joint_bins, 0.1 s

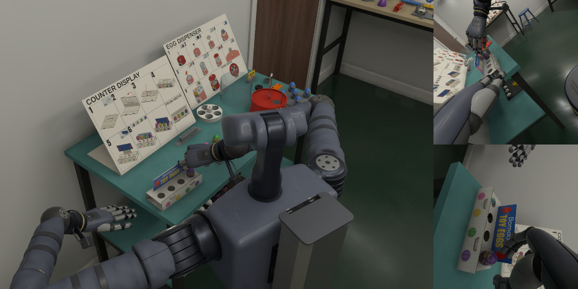R joints 90 44 -101 131 29 -56 21, 499 -63 889, 65 -16 -74, 28 96 4, 37, tips 15 21 124, 24 73 125, 7 73 126, -10 40 66, -22 39 59. L joints 39 89 -51 118 123 -52 -64, 388 296 845, 4 -13 -99, -25 96 -14, 30, tips 55 -104 74, 27 -144 97, 4 -153 102, -18 -145 97, -40 -123 85. Torso joints 593. Base. Camera -496 493 1914, 65 -42 -64, -54 -84 1

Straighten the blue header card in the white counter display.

136 138 122 124 138 145 115 98 128 128 128 128 128 128 128 128 128 128 128 128 128 128 128 127 128 128 128 128 129 127 79 128 128 128 128 128 128 128 128 128 128 128 128 128 128 128 129 128 128 128
